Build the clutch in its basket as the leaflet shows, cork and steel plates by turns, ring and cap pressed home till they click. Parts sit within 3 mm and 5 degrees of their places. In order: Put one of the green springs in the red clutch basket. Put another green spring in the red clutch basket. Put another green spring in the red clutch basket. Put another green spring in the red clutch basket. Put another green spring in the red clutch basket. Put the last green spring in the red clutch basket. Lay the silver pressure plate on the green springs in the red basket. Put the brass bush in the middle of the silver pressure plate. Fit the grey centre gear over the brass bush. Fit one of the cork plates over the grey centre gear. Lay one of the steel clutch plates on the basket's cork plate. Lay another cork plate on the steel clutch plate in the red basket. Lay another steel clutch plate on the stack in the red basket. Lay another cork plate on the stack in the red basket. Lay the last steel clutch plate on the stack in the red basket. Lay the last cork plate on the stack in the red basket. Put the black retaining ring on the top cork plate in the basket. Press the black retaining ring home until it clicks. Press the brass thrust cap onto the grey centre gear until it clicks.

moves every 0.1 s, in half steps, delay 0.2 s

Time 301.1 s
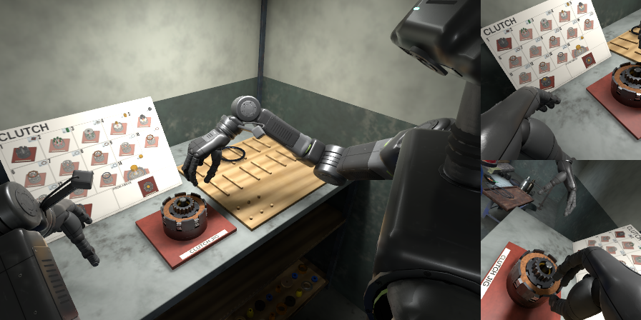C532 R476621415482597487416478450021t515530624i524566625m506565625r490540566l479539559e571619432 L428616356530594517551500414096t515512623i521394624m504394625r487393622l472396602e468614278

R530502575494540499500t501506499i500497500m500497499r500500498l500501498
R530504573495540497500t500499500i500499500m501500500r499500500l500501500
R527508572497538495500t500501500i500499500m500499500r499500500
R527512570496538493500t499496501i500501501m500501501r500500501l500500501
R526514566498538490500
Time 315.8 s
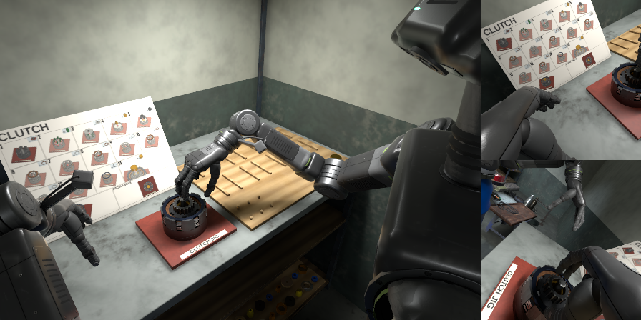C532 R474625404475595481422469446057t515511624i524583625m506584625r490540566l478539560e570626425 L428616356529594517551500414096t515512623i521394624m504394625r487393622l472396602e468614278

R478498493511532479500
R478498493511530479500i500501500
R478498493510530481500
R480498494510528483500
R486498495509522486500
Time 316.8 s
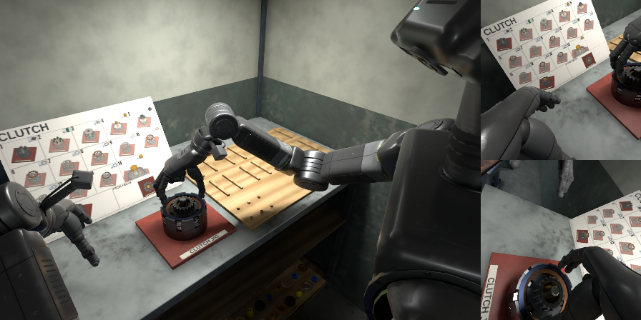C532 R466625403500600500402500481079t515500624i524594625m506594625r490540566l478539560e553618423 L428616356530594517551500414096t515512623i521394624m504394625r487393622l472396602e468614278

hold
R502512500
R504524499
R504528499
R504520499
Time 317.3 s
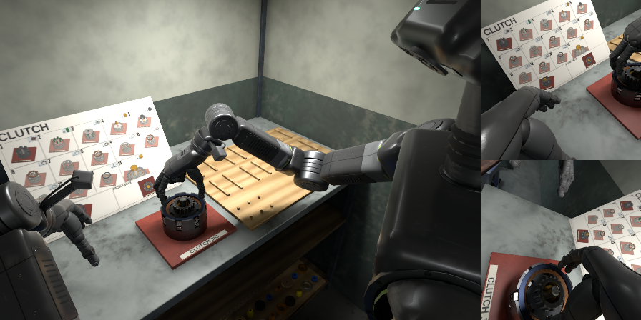C532 R466627403500600500402500481079t515500624i524594625m506594625r490540566l478539560e554618423 L428616356530594517551500414096t515512623i521394624m504394625r487393622l472396602e468614278

R502518500
R502516500
R502520501
R502524501
R504526501
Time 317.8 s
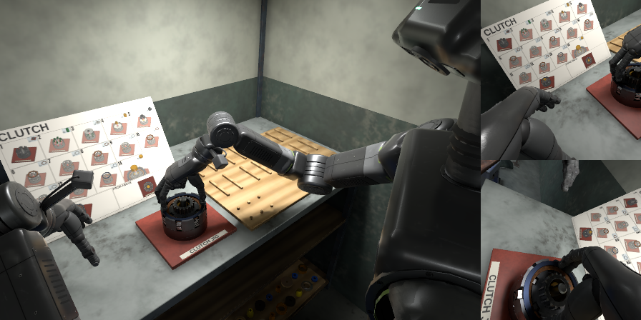C532 R466630402499600500402499481079t515499624i524594625m506593625r490540566l478539560e556621422 L428616356529594517551500414096t515512623i521394624m504394625r487393622l472396602e468614278

Rt500502500m500502501
Rt500503501
Rm501503502
hold
R504518501t501503501
R504510501t501504501m501504502
R504498501
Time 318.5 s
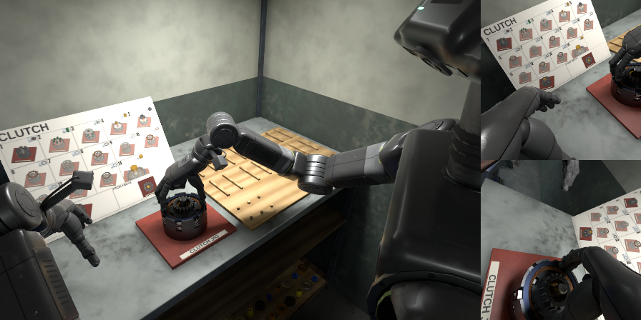C532 R466631402499600501402499481080t515498624i524594625m506592625r490540566l478539560e556621422 L428616356529594517551500414096t515512623i521394624m504394625r487393622l472396602e468614278

R504482499m500504501
R502470500t500501500
R501464498t499499499m499500499
R504474499t499498499m500498499
R504486499m500498499
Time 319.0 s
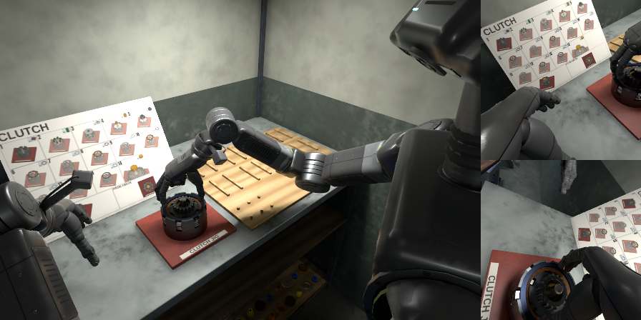C532 R466627403500600500402500481078t516502625i524594625m507596626r490540566l478539560e555620423 L428616356530594517551500414096t515512623i521394624m504394625r487393622l472396602e468614278

hold
hold
hold
R505486503
R514476509500502500500t500503500i500497500m500497500
R537476524500508500500t500509500i500491500m500491500
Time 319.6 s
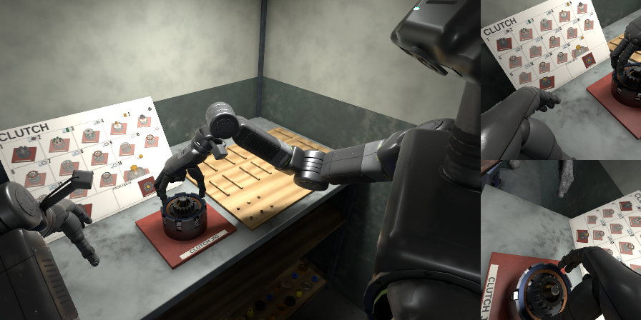C532 R466625403500600500402500481079t515500624i524594625m507594625r490540566l478539560e554618423 L428616356529594517551500414096t515512623i521394624m504394625r487393622l472396602e468614278

R561488539500514500500t500502500i500499500m500499500
R581496555500520500500t500508500i500496500m500496500r500500499l500500499
R593500564500522500500t500502500i500498500m500498500r500501500l501500500
R598502567500522502500t500505500i500495500m500495500
R598504567500522502500t500503500i500495500m500495500r500500501
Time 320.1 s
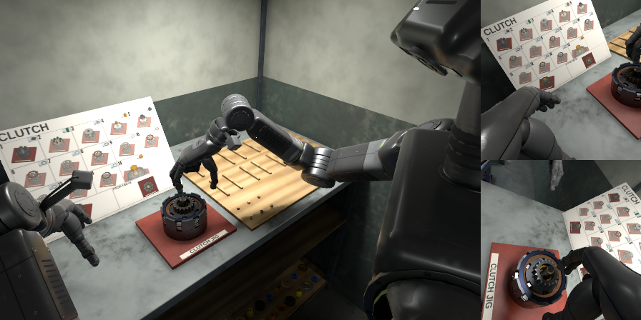C532 R476621410499600500401499489070t515505624i524590625m507590625r490540566l478539559e562618428 L428616356530594517551500414096t515512623i521394624m504394625r487393622l472396602e468614278

R598506565501522504500t500503500i500498500m500498500e610508515
R598508565501522506500t501513499i500494500m500494499r500500498l500500498
R600510565502522510500t500502500i500499500m500499500r500500499l499500500
R600512565502524510500t500510499i500494499m500494499r500500498l500500499
R598512565502524510500t499494500i500501500m500501500r500500501l500500501e627496480
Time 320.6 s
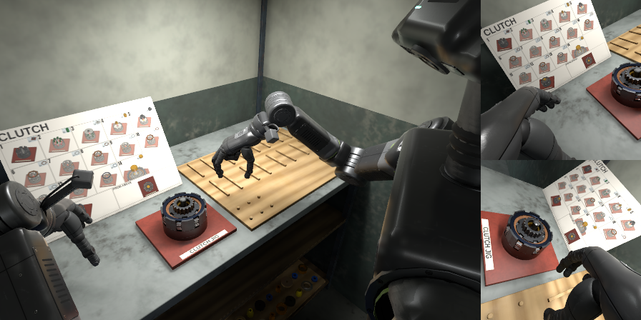C532 R501623427496600501401495509056t515512624i524583625m506584625r490540566l479539559e590621433 L428616356529594517551500414096t515512623i521394624m504394625r487393622l472396602e468614278

R598512565502522510500t500495500m500501500e615502465
R595512564502522508500e600510454
R596512566501522506500e584514445
R595512564501522504500e567518443
R598512565500524502500e556520442
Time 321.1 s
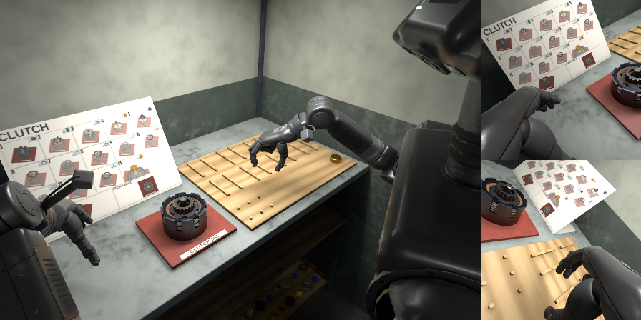C532 R525626444487599504405486529055t515512624i524582625m506582625r490540566l479539559e621621427 L428616356530594517551500414096t515512623i521394624m504394625r487393622l472396602e468614278

R595512564500524500500
R596512566498524499500
R596514566497522495500
R596514566496522493500
R593512564496522491500
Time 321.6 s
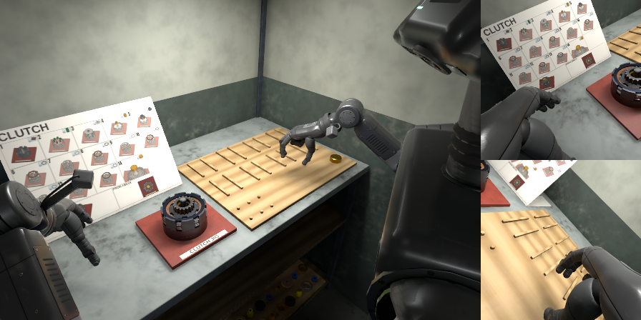C532 R547629459485599507412484545056t515511624i524582625m506582625r490540566l479539559e635625413 L428616356529594517551500414096t515512623i521394624m504394625r487393622l472396602e468614278

R594512566494524491500
R593510564494524491500
R593510564494524491500
R589510563493522489500
R581508557494520491500
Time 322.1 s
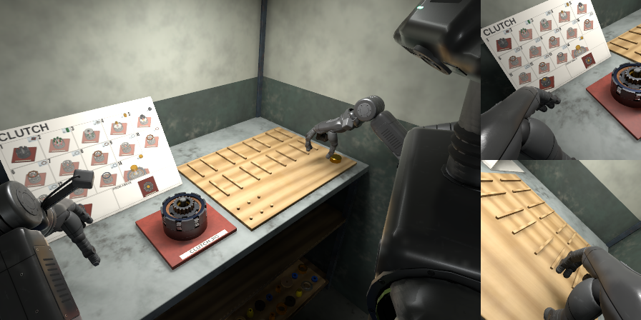C532 R573633477492600504423492564056t515511624i524582625m506582625r490540566l479539559e640623409 L428616356529594517551500414096t515512623i521394624m504394625r487393622l472396602e468614278

R562506543496514493500
R544504529499510494500
R522500513
hold
hold
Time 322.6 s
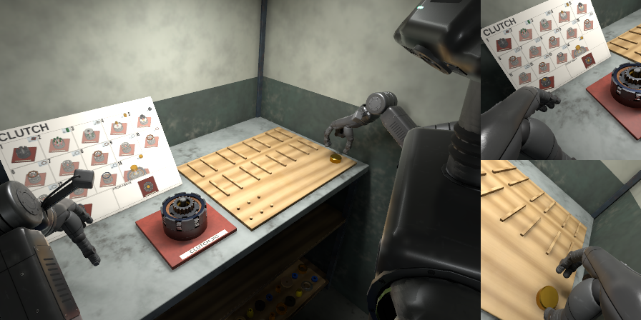C532 R592635490499600500433499574056t515511624i524582625m506582625r490540566l479539559e642620412 L428616356529594517551500414096t515512623i521394624m504394625r487393622l472396602e468614278

hold
R500498498500502500500
R500500498
R500512498
R498524499
R500538498
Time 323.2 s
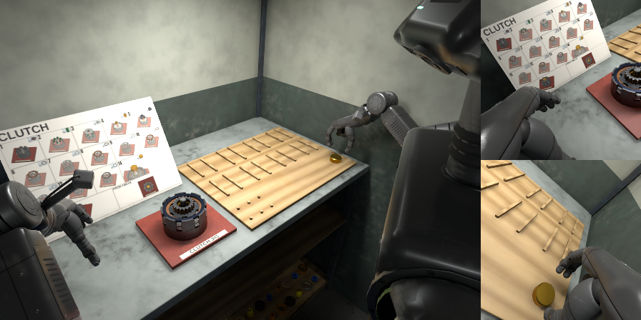C532 R593636491500600500434500576056t515511624i524582625m506582625r490540566l479539559e642620412 L428616356529594517551500414096t515512623i521394624m504394625r487393622l472396602e468614278

R499542496
R499538496
R500528498
R500516498
hold
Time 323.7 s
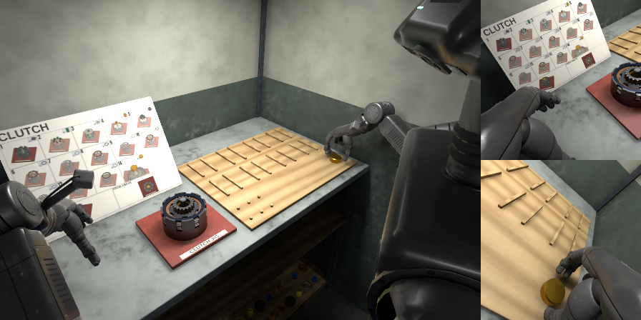C532 R592645490500600500434500575056t515511624i524582625m506582625r490540566l479539559e642623409 L428616356529594517551500414096t515512623i521394624m504394625r487393622l472396602e468614278

hold
Rt500504500i500497500m500498500
Rt500506500i500495500m500495500
Ri500495500
Rt500504500i500495500m500495500
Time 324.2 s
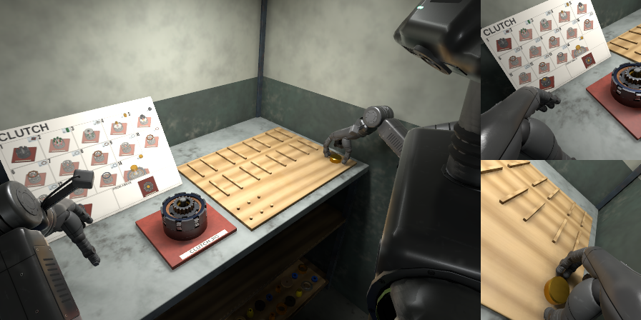C532 R592647490500600500434500575053t515513624i524581625m506582625r490540566l479539559e641624408 L428616356529594517551500414096t515512623i521394624m504394625r487393622l472396602e468614278

Rt500504500i500495500m500496500
Ri500495500m500496500
Rt500503500i500495500m500496500
Rt500503500i500495500m500496500
Rt500504500i500499500m500496500
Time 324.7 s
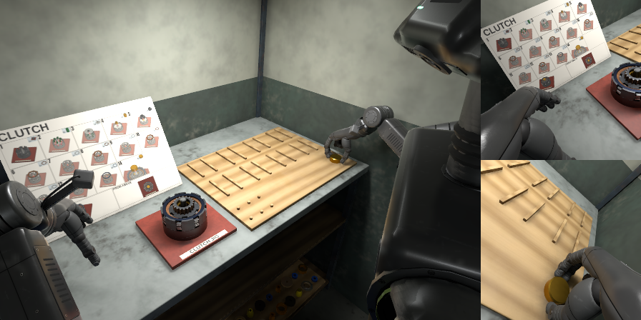C532 R592647490500600500434500575039t515519624i524573625m506574625r490540566l479539559e641624408 L428616356529594517551500414096t515512623i521394624m504394625r487393622l472396602e468614278

Rt500501500i500499500m500501500
Rt500508499i499495499m500497499r500500499l500500499
Rt501516497i499491498m500493498r500500497l501500497
Rt501521495i499489497m499490497
Rr500500497
Rt502522494i499488497m500490497r500500497l501500498
Rl500500498
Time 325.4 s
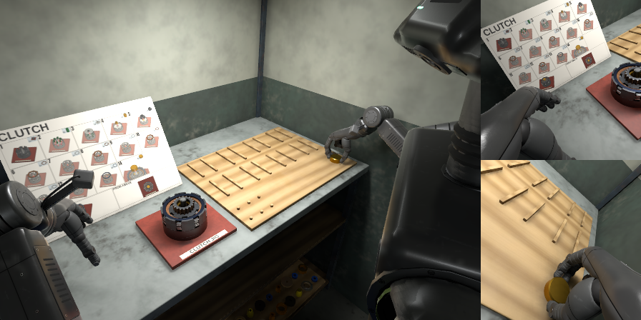C532 R592647490500600500434500575034t515522624i524570625m506572625r490540563l479539557e641624408 L428616356529594517551500414096t515512623i521394624m504394625r487393622l472396602e468614278

Rr500500497l500500498
Rr500500497l500500498
hold
Rt502521495r500501498l500501498
hold
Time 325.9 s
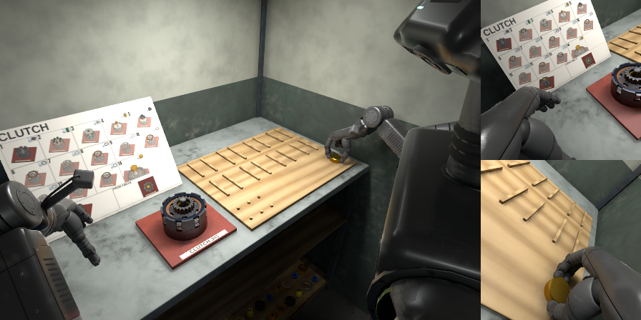C532 R592647490500600500434500576034t515522624i525570625m507572625r490540559l479539554e641624408 L428616356529594517551500414096t515512623i521394624m504394625r487393622l472396602e468614278

R498496499
Rr500501499l500501499
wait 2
R499478496t503521494r499501499l500501499
R494460493
R477448481500496498500
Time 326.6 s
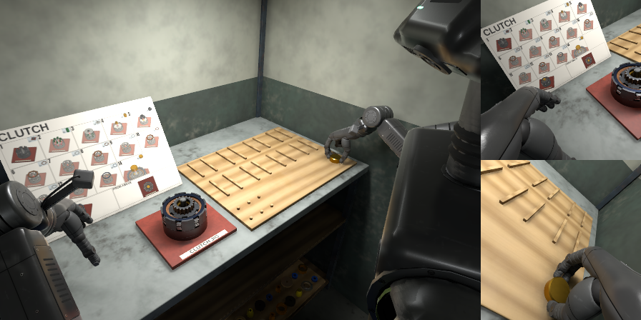C532 R592647490500600500434500576034t515522624i525570625m507572625r490541557l478541552e641624408 L428616356529594517551500414096t515512623i521394624m504394625r487393622l472396602e468614278

R455448467500492498500
R430456449500486500500
R413470436500484500500
R403480430500482500500
R403482430500482500500
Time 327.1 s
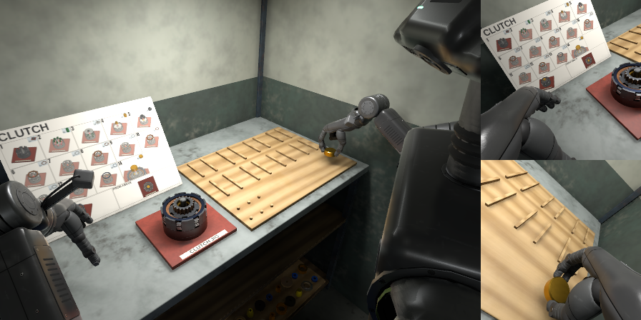C532 R582636483500600500429500571034t516522624i525570625m507572625r490542556l478542551e641621411 L428616356529594517551500414096t515512623i521394624m504394625r487393622l472396602e468614278

R403480430500482502500
R405480430499482502500
R403480428498482500500
R403482430500484500500
R403480430500484502500
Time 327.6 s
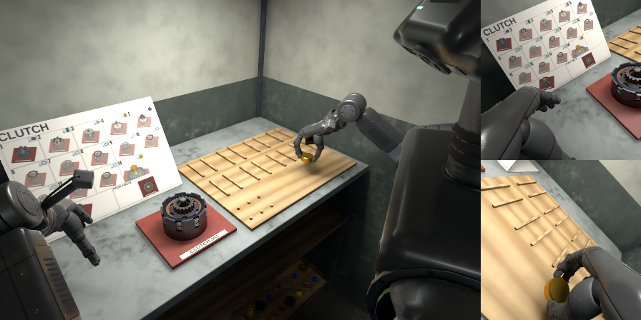C532 R557632466500600500419500559034t516522624i525570625m507572625r490542556l478542551e637620417 L428616356529594517551500414096t515512623i521394624m504394625r487393622l472396602e468614278

R403480430500482502500
R403480430500482502500
R403480430500482502500e426482550
R403478430499482502500e409498540
R403478428499482502500e394512529
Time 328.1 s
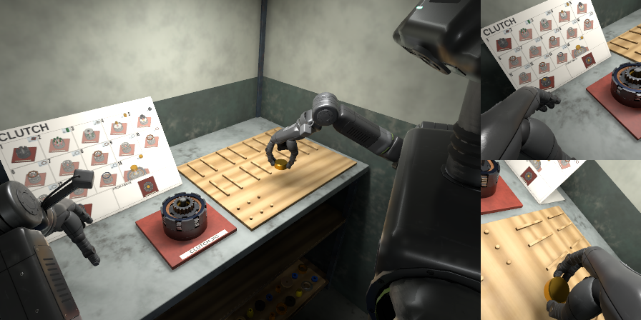C532 R532629449501600501411500547034t516522624i525570625m507572625r490542556l478542551e626614430 L428616356529594517551500414096t515512623i521394624m504394625r487393622l472396602e468614278

R401480429499482502500e383520517
R401480429500482502500e376524505
R403480430500482500500
R403480428500482500500
R403484430500484502500
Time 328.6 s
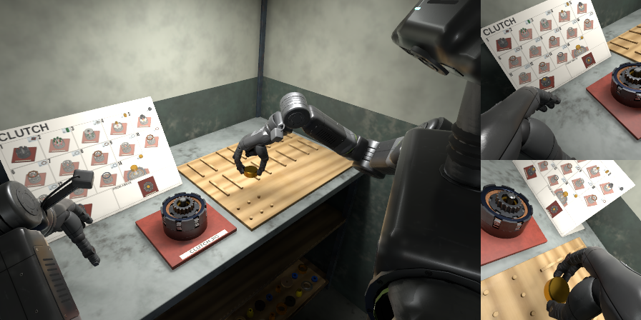C532 R508624432501600500405500532034t516522624i525570625m507572625r490542556l478542551e600616436 L428616356529594517551500414096t515512623i521394624m504394625r487393622l472396602e468614278

R403486430500484502500
R405490430500482502500
R405492430499482502500
R408494431499484502500
R415494438500486502500
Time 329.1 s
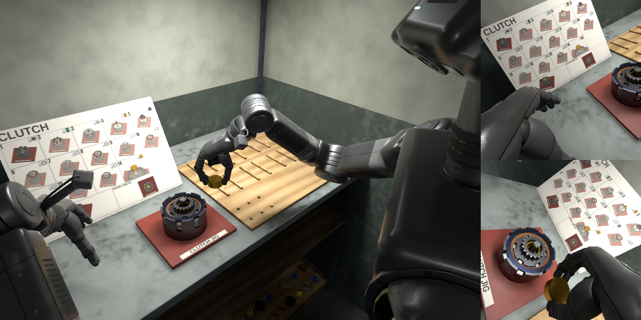C532 R483622415501600500402501517034t516522624i525570625m507572625r490542556l478542551e570618432 L428616356529594517551500414096t515512623i521394624m504394625r487393622l472396602e468614278

R435496452500488502500
R458496469500492502500
R480498484
hold
hold
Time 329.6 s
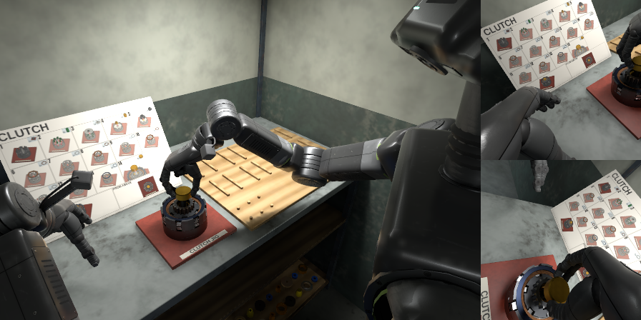C532 R466622402501600501400501507034t516522624i525570625m507572625r490542556l478542551e552616424 L428616356530594517551500414096t515512623i521394624m504394625r487393622l472396602e468614278

hold
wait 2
R504498501
Rt503521495i497488498r500501499
R504496501500498500500
R502496500
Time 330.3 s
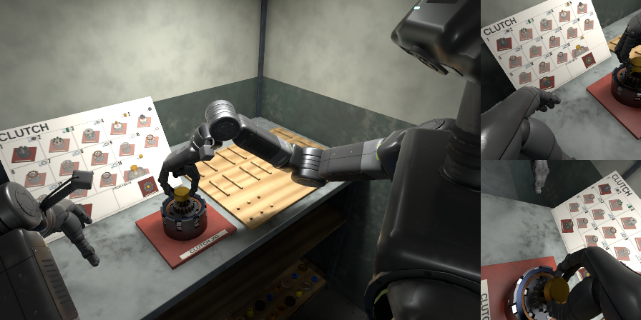C532 R465622402500600500400500507034t516522624i525570625m507572625r490542556l478542551e552616423 L428616356530594517551500414096t515512623i521394624m504394625r487393622l472396602e468614278

hold
hold
R502502500498500500500
R502508501497500503500
R502512501
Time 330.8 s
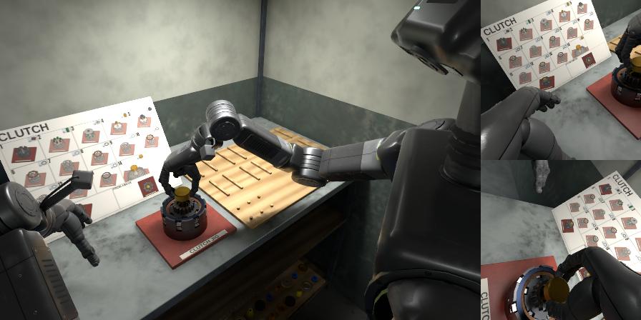C532 R466622402500600500400500507034t517522624i523570626m507571625r490543556l478542551e552616424 L428616356530594517551500414096t515512623i521394624m504394625r487393622l472396602e468614278

R502512500
R502512500
R502510500
hold
R502500500
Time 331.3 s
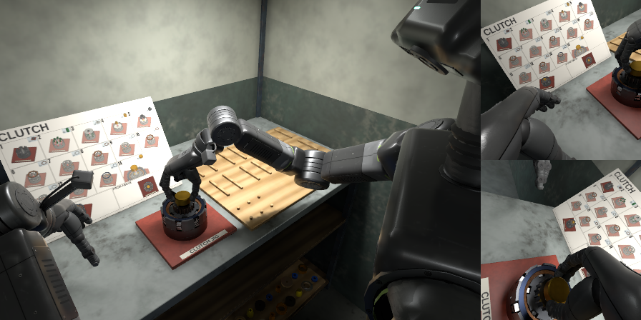C532 R466625402499600499400499507034t517522624i523570626m507571625r490543556l478542551e554618423 L428616356530594517551500414096t515512623i521394624m504394625r487393622l472396602e468614278

Rt501522494
hold
hold
Rt502534488i498482494m499484494r500500501
Rt504546479i498475491m499478491
R502502500t505547478i497474490m499477490
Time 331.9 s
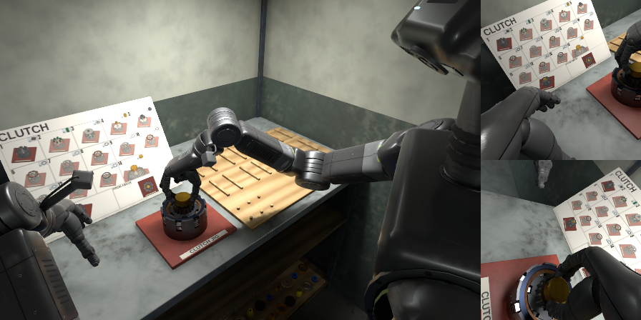C532 R466626402499600499400499507034t516522624i523570626m507571625r490543556l478542551e554618423 L428616356530594517551500414096t515512623i521394624m504394625r487393622l472396602e468614278

R502506500t505548477i497474490m499476490
R502510501r500500499
R502512501
R502518501
R502520500
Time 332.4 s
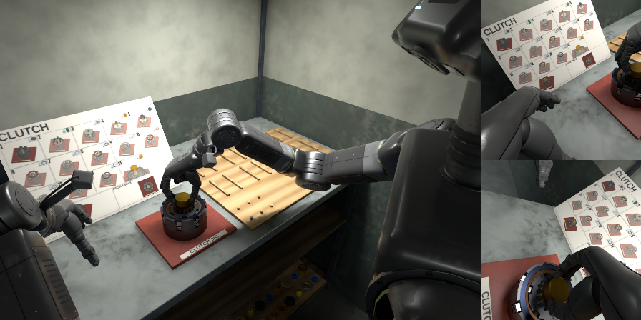C532 R466627402498600499400499506032t515523624i524569625m507571625r490543556l478542551e555619423 L428616356529594517551500414096t515512623i521394624m504394625r487393622l472396602e468614278

R502520501
hold
hold
R502510501
R502504501
R502496501
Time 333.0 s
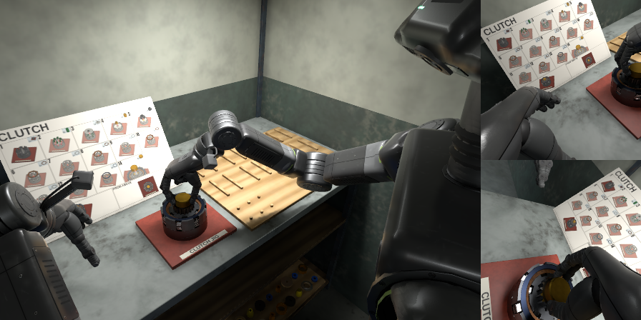C532 R465627402498600499400498507032t516522624i524568625m507570624r490543556l478542551e555619423 L428616356530594517551500414096t515512623i521394624m504394625r487393622l472396602e468614278

R502490501
R502490501
hold
hold
hold
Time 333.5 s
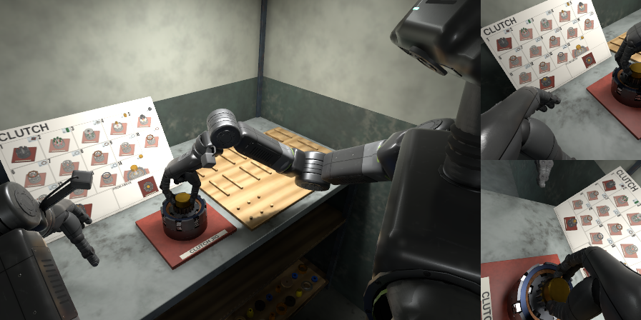C532 R465627402499600499400499507032t516522624i524568625m507570625r490543556l478542551e554619423 L428616356530594517551500414096t515512623i521394624m504394625r487393622l472396602e468614278

hold
Rt502527492i498487497m499488496
Rt500499500i500499500m500499500
Ri500501500m500501500
Rt500499500i500501500m500501500
Rt500499499i500502499m500502499
Rt500499499i500502499m500502499
Rt499492499i499508499m500508499r500500503l500499503
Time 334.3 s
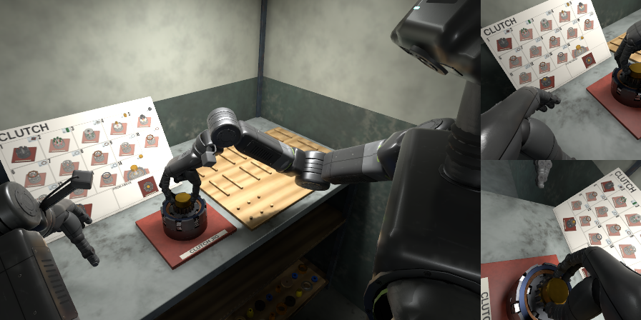C532 R465626402499600499400499507037t516519625i525571626m507572625r490543556l478542551e554618423 L428616356529594517551500414096t515512623i521394624m504394625r487393622l472396602e468614278

Rt499489500i499513500m500513500r500499504
Rt499493501i499510501m500509501r500498507l501498506
Ri500504501m500503501l501499504
Rt500501500r500500504l500500503
Ri500499500m500498500r500500502l500500502
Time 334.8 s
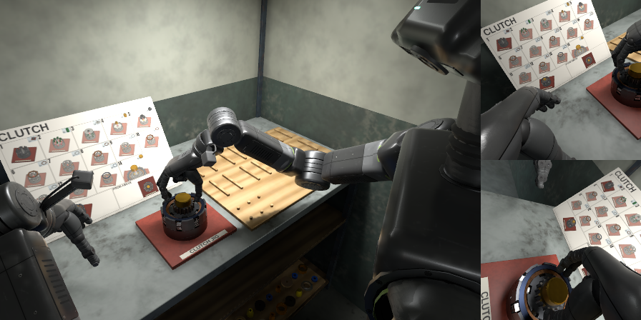C532 R465626402499600499400499507059t515509624i524584625m507584625r490541561l478540555e554618423 L428616356530594517551500414096t515512623i521394624m504394625r487393622l472396602e468614278

R502490500t500501500r500500502
R502472500
R511450495500504502500r500500502l501500501
R526432490501508504500
R549428482501514506500t500494500i500506500m500506500
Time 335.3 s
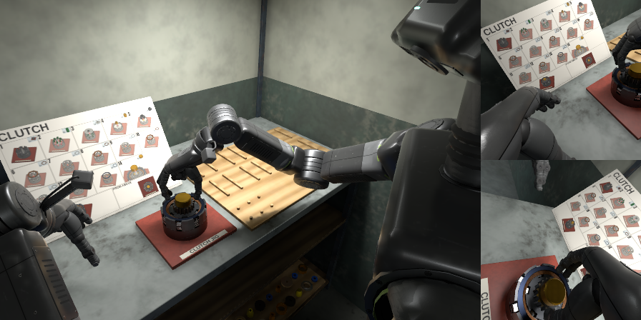C532 R466623402499600499400499507056t515511625i524582626m507582625r490541565l478540558e553617423 L428616356530594517551500414096t515512623i521394624m504394625r487393622l472396602e468614278

R571430477502520510500t500489500i500511500m500512500l500499501
R575446476504522509500t500489500i500511500r500499500e512492516
R561462481503518505500e513482522
R538478489500510502500e509478520
R518490496500504500500e505486513
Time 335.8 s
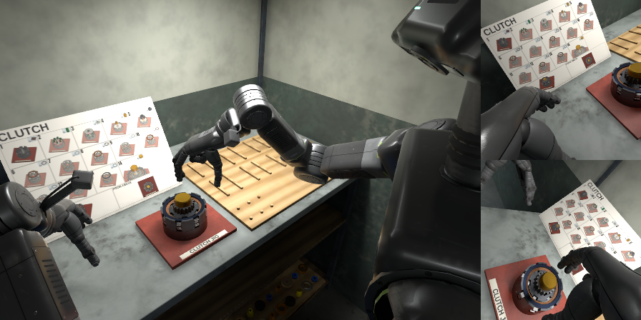C532 R479607398492600502403491521077t515501625i524593626m507593625r490540566l479539560e554614426 L428616356530594517551500414096t515512623i521394624m504394625r487393622l472396602e468614278

hold
hold
L502496500
hold
hold
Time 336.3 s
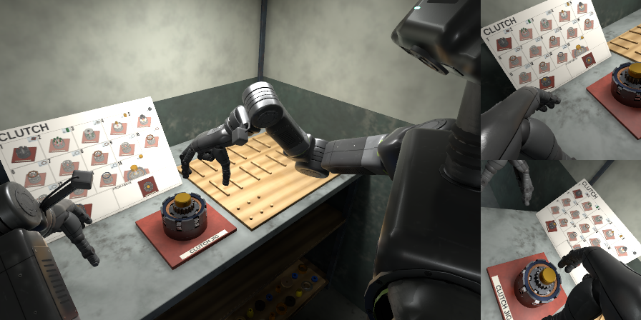C532 R482606397492600502403491524080t515499625i524594626m507594625r490540566l479539560e555611429 L428616356530594517551500414096t515512623i521394624m504394625r487393622l472396602e468614278

hold
hold
hold
hold
hold
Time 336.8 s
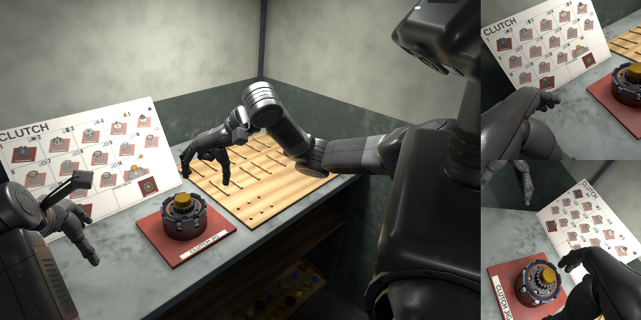C532 R482606397492600502403491524080t515499625i524594626m507594625r490540566l479539560e555611429 L428616356529594517551500414096t515512623i521394624m504394625r487393622l472396602e468614278

done
